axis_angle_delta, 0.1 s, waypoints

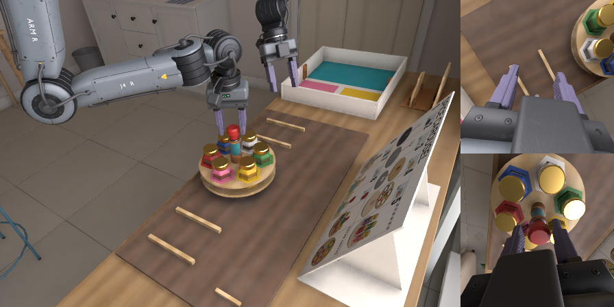R 196 -22 934, 0 0 -100, 88 48 0, 44. L 224 207 952, 33 -26 -91, -62 -79 0, 56. Base. Camera 631 -571 1402, -50 61 -62, 82 57 -10

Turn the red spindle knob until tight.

right position: 0.0 0.0 0.1; rotation: 0.00 0.00 1.00 26.5
left position: 0.1 0.0 0.0; rotation: 0.01 -0.18 -0.98 0.3
base: 0.0 0.0 0.0
